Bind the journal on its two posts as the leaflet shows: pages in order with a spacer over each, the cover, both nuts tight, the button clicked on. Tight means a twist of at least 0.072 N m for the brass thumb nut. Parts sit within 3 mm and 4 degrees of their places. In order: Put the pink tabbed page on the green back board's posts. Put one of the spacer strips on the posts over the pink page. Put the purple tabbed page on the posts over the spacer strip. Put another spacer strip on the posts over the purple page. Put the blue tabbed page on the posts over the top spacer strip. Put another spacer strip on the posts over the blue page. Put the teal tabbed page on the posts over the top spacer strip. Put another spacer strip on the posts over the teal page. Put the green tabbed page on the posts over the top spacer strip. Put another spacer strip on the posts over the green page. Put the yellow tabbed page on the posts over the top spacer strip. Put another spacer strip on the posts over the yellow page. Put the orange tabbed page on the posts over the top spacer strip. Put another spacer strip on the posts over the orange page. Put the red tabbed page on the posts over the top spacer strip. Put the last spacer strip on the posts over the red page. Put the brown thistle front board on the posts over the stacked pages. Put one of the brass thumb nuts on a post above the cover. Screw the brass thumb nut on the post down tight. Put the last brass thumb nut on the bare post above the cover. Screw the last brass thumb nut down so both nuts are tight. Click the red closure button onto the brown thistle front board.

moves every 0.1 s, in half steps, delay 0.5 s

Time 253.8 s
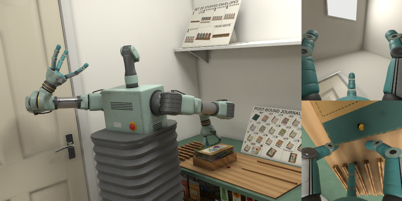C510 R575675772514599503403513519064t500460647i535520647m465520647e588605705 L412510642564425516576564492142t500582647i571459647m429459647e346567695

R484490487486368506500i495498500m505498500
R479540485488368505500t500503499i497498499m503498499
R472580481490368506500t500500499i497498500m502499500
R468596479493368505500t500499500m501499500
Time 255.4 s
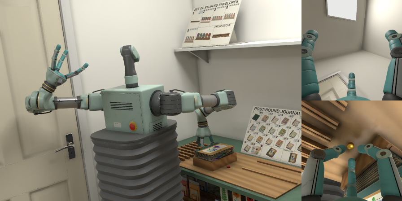C510 R564678766500600500563500422030t500477647i520511647m480511647e590592706 L412510642564425516576564492142t500582647i571459647m429459647e346567695

R497514501
R497524501
R497524501t500505500i496498500m504498500
R498522499i496497500
R498516499t500506500i495497500m504498500
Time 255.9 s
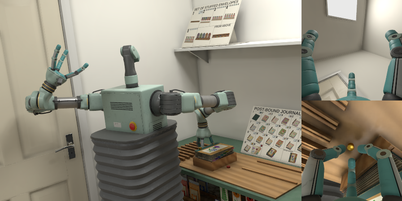C510 R564679766500600500563500422030t500477647i520511647m480511647e590593707 L412510642564425516576564492142t500582647i571459647m429459647e346567695

Rt500506500i495497500m504498500
R499502497t500506500i495497500m504498500
Rt500506500i495497500m504497500
Rt500501499i499499499m501499499
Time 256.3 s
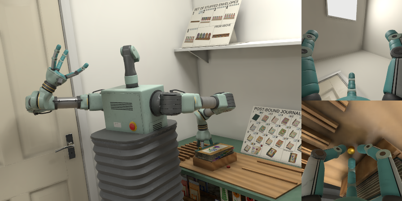C510 R563683766500600500563500422026t500479647i518511647m481511647e589595707 L412510642564425516576564492142t500582647i571459647m429459647e346567695

Rt500504497i494497496m505497497
Rt500507496i490494494m509495495
Rt500510495i488493493m511494494
R499488497t500509496i489494494
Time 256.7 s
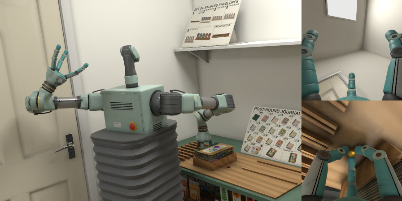C510 R563684766500600500563500422015t500485647i514508647m485509647e588597708 L411510642564425516576564492142t500582647i571459647m429459647e346567695

R499476497500498500500
R501454498502494501500
R501432498502488501500m511494494
R501406498500468500500
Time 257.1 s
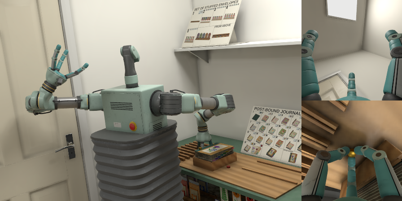C510 R563685766500600500563500422013t500487646i513507646m486508646e588597707 L412510642564425516576564492142t500582647i571459647m429459647e346567695

R505390496500444500500
R513402488500412500500
R522428480500388500500
R531452471500374500500
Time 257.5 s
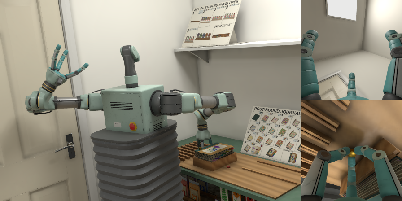C510 R563682766500600500564500423013t500487646i513507646m486508646e589595707 L412510642564425516576564492142t500582647i571459647m429459647e346567695

R540462466500368500500
R543466464500368500500
R541470463498372499500
R537474467500390500500
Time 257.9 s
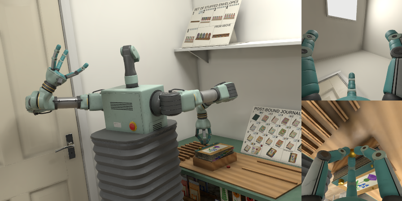C510 R564663765500600501588501453013t500487646i513507646m486508646e592582706 L411510642564425516577564492142t500582647i571459647m429459647e346567695

R529480474500414500500
R517492484500446500500
R507506490498470499500
R502508496i488494494m512495494
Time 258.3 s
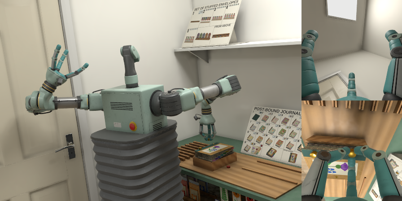C510 R571657760500600500596500530013t500487646i513507646m486508646e595572700 L412510642564425516576564492142t500582647i571459647m429459647e346567695

hold
hold
R499498497
hold
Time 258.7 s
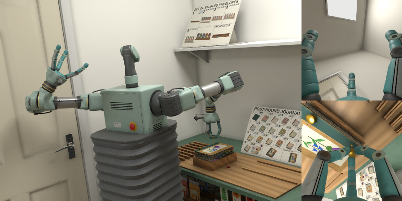C510 R576654756500600500572500570013t500487646i513507646m486508646e598568695 L412510641564425516576564492142t500582647i571459647m429459647e346567695

hold
R499504497
R498510499
R496518498
R496522498
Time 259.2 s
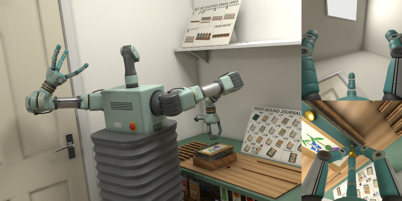C510 R576655756500600499568501573013t500487646i513507646m487508646e597568695 L412510642564425516576564492142t500582647i571459647m429459647e346567695

R497520496
R497514496
R497510496
R499508497
R499506497t500507497i487495494
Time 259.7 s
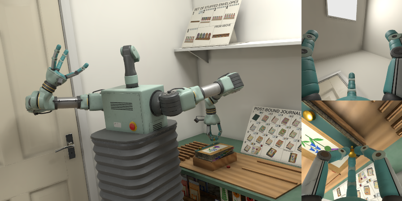C510 R576657756500600499568501573013t500487646i513507646m487508646e597569696 L412510642564425516576564492142t500582647i571459647m429459647e346567695

R501504498
hold
hold
R499498497
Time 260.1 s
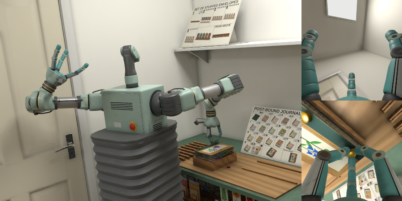C510 R576661755500600499568501573013t500487646i513507646m487508646e597571696 L412510642564425516576564492142t500582647i571459647m429459647e346567695

hold
hold
R498498499500544500500t500509495i484492491m514493492
R498498499500588500500t500510495m515493492
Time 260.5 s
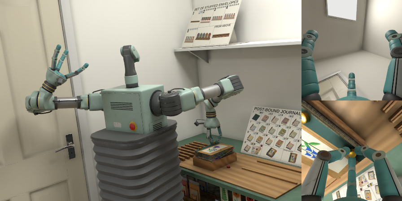C510 R576662755500600499568501573013t500487646i512508646m487508646e597572696 L412510642564425516576564492142t500582647i571459647m429459647e346567695

R500498500502622501500m515492492
R500498500502628501500
R500498500500628500500e505528491 Le499500502
R500498500500628500500
R500498500500630500500
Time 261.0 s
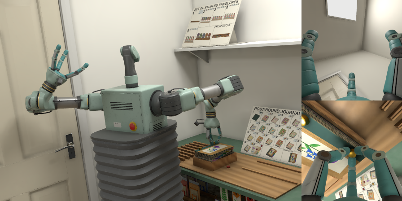C510 R576662755500600499577501564012t500488646i512508646m487508646e597572696 L412510642564425516576564492142t500582647i571459647m429459647e346567695

R502498501501630498500
R500498500500630500500
R503498499500630500500
R503498499500630500500
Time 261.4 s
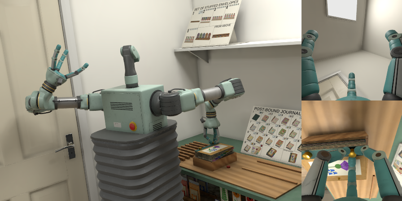C510 R576662756499600500600501492012t500488646i513508646m487508646e598576695 L412510642564425516576564492142t500582647i571459647m429459647e346567695

R501498498500628500500
R501498498501628498500
R502498496500630500500
R502498496500630500500
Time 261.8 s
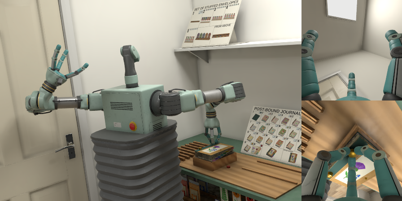C510 R576662756500600500565501424012t500488646i512508646m487508646e599581694 L412510642564425516576564492142t500582647i571459647m429459647e346567695

R502498496500630500500
R500498496500628500500
R500498496500628500500
R500498496500630500500i483492490m516493491
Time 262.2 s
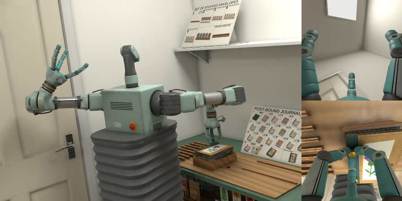C510 R576662756500600501492501400012t500488646i512508646m487508646e600585692 L412510642564425516576564492142t500582647i571459647m429459647e346567695

R500498496498630499500
R498498495500630500500
R497498496500628500500
R497498496500628500500
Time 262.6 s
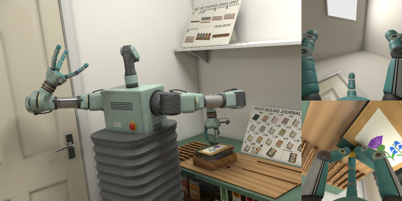C510 R577662756500600500430500429012t500488646i512508646m487508646e600590691 L412510642564425516576564492142t500582647i571459647m429459647e346567695

R497498496500628500500
R497498496500630500500
R497498496500630500500
R496498498500630500500
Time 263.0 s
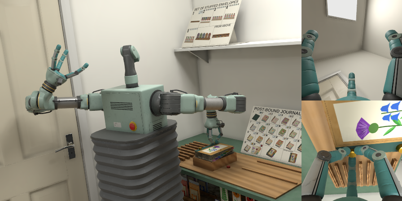C510 R577662755500600500400500509012t500488646i512508646m487509646e599595690 L412510642564425516576564492142t500582647i571459647m429459647e346567695

R496498498500622500500
R496498498500588500500
R498498499500546500500t500507497i487495493m512493494
R499496497500516500500t500502499i495498498m504498498
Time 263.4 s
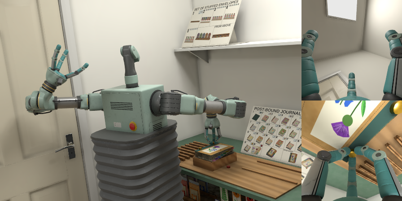C510 R576662755500600500436500577012t500488646i512508646m487509646e598601689 L412510642564425516576564492142t500582647i571459647m429459647e346567695

R499496497500506500500t500499500i501500500m499500500
R499496497t500498500i502501500m498501500
Rt500497500i502501500m498502500
Rt500497500i502502500m498502500
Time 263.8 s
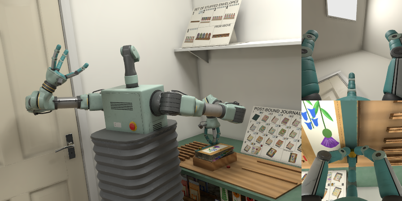C510 R576662755500600500497500600012t500488646i512508646m487509646e597607688 L412510642564425516576564492142t500582647i571459647m429459647e346567695

Rm498501500
Rt500497500m500499500
R498498499500494500500i501500500m500499500
R498498499500456500500t500498500m500499500
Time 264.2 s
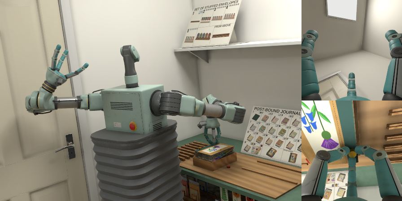C510 R576662755500600500502500600017t500485646i515509647m485510646e596607688 L412510642564425516576564492142t500582647i571459647m429459647e346567695

R498498499500412500500
R501496498500380500500t500499500
R501496498500370500500
R499496497500370500500
R498498499500370500500
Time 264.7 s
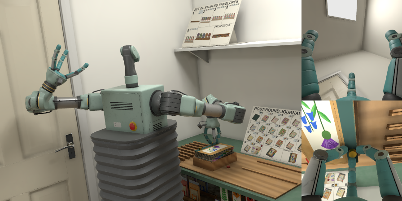C510 R576662755500600500501500600022t500482646i516510647m484510646e596607688 L412510642564425516576564492142t500582647i571459647m429459647e346567695

R498496499502370501500m499500500
R498496499500368500500
R498496499500368500500
R498498499500368500500
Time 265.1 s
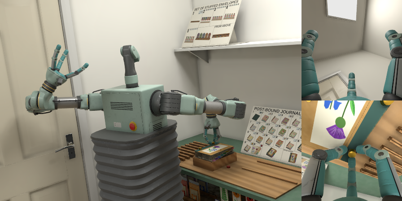C510 R576662755500600499435501576023t500480646i517510647m484510646e598602689 L412510642564425516576564492142t500582647i571459647m429459647e346567695

R500498500500368500500
R501498498500368500500
R499496497500368500500
R499496497500370500500
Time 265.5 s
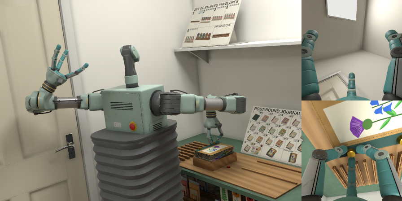C510 R576662755501600500400501507023t500480646i517510647m483510646e599596690 L412510642564425516576564492142t500582647i571459647m429459647e346567695

R498496499500370500500
R498498499500370500500
R500498500500368500500
R499498497500368500500
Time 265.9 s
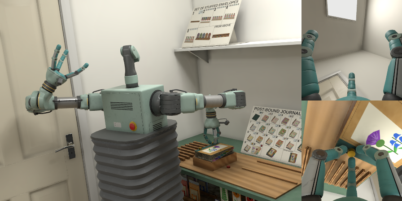C510 R576662755501600500426500433023t500480646i517510647m483510646e600590691 L412510642564425516576564492142t500582647i571459647m429459647e346567695

R501496498500368500500
R499496497499368502500
R500496500500368500500
R498498499500368500500
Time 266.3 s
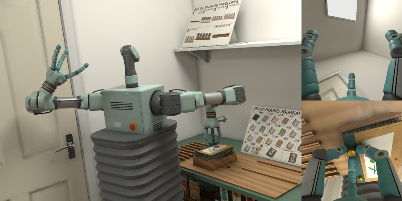C510 R576662756501600500496500400023t500480646i517510647m483510646e600585692 L412510642564425516576564492142t500582647i571459647m429459647e346567695

R498498499502368501500
R498498499499370502500
R501496498500370500500
R500496500500368500500
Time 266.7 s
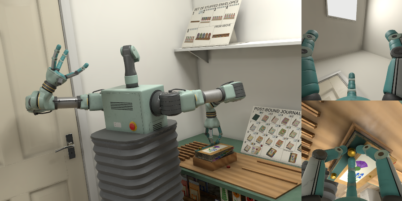C510 R576662756500600500562500421023t500480646i517510647m483510646e599580693 L412510642564425516576564492142t500582647i571459647m429459647e346567695

R499496497500368500500
R498498499500376500500t500504500i496497500m503498500
R499498497500412500500i495497500m504498500
R498498499500452500500t500504500m504498500
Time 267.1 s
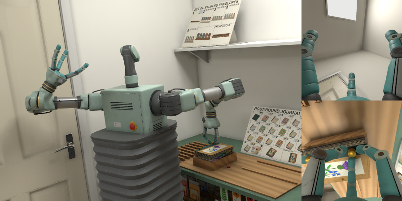C510 R576662756500600500600500499023t500480646i517510647m483510646e598576695 L412510642564425516576564492142t500582647i571459647m429459647e346567695

R501498498500482500500t500504500i495497499m504498500
R501498498500500500500t500499500i499499499m502499500
R501498498500542500500t500504498i494496497m506497497
R499498497500588500500t500509495i488493493m511494493
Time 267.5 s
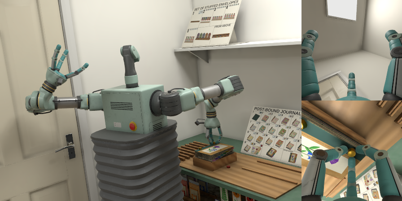C510 R576662756500600500572500570020t500482646i515509647m484509646e598573696 L412510642564425516576564492142t500582647i571459647m429459647e346567695

R499498497500622500500t500513494i484492491m514492492
R499496497500634500500i484492491m513492492
R498496499500636500500t500511495
R498496499501636498500
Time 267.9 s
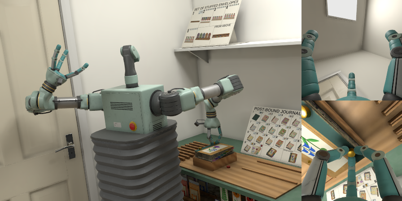C510 R576662756500600500563500578015t500483647i513507647m486508647e597572697 L412510642564425516576564492142t500582647i571459647m429459647e346567695

R498496499501634498500
R498496499501634498500m512491492
R499496497500634500500e506530488 Le500500500
R499496497500636500500
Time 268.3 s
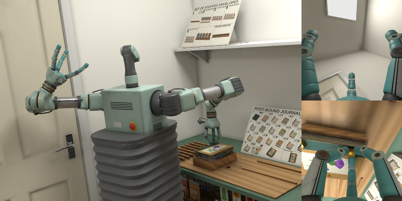C510 R576662756499600500598501518012t500486646i512506647m488508646e598575696 L412510642564425516576564492142t500582647i571459647m429459647e346567695

R499496497500636500500
R498496499501636498500
R498496499501634498500
R498496499501634498500
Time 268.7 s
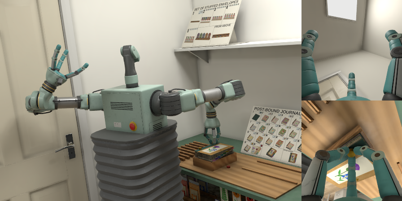C510 R576662756500600500580500441012t500485646i511506646m487507646e599578694 L412510641564425516576564492142t500582647i571459647m429459647e346567695

R498496499500634500500
R498496499500636500500
R500496500500636500500
R498496499500634500500
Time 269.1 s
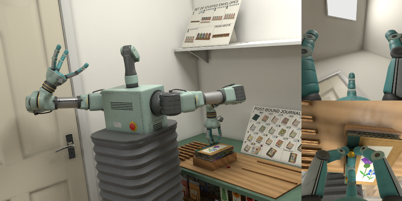C510 R576662756500600500511500401012t500485646i511507646m487507646e599584693 L412510641564425516576564492142t500582647i571459647m429459647e346567695

R498496499500634500500
R500496500501634498500
R500496500501636498500
R500496500500636500500
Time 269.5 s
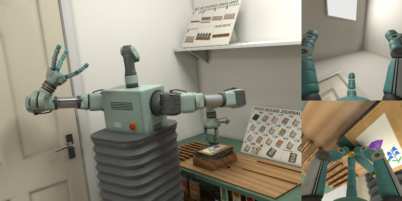C510 R576662756500600500435500424012t500485646i511507646m487507646e600588691 L412510641564425516576564492142t500582647i571459647m429459647e346567695

R500494500500636500500
R500496500500634500500
R501496498500634500500
R501496498500634500500i485490491m513492493
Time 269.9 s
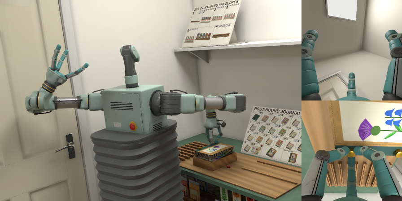C510 R576662756500600500400500496012t500486646i511507647m487507646e599594690 L412510641564425516576564492142t500582647i571459647m429459647e346567695

R501494498500636500500
R501496498500628500500
R499496497500592500500
R499496497500548500500t500508496i488494493m509494495
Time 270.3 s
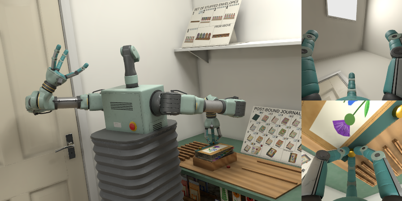C510 R576662756500600500429500571012t500486646i511507647m487507646e598600690 L412510642564425516576564492142t500582647i571459647m429459647e346567695

R498494499500518500500t500503499i496498498m503498499
Rt500499500i501500500m499500500
Rt500498500i502501500m498501500
Rt500497500i503502500m497502500
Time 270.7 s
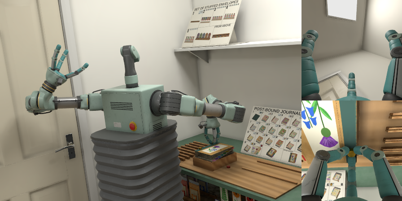C510 R576662756500600500501500600012t500486646i512506647m488507646e596606689 L412510642564425516576564492142t500582647i571459647m429459647e346567695

R499496497500500500500
Rm499501500
Ri502502500m499500500
R499498497500492500500t500499500m499500500
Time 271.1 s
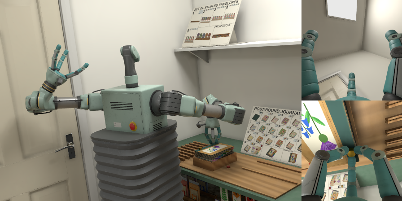C510 R576662756499600500516500599015t500484647i514507647m486508646e596608689 L412510642564425516576564492142t500582647i571459647m429459647e346567695

R499498497501454498500
R498498499501410498500
R499498497500378500500
R499498497500366500500
R499498497500364500500
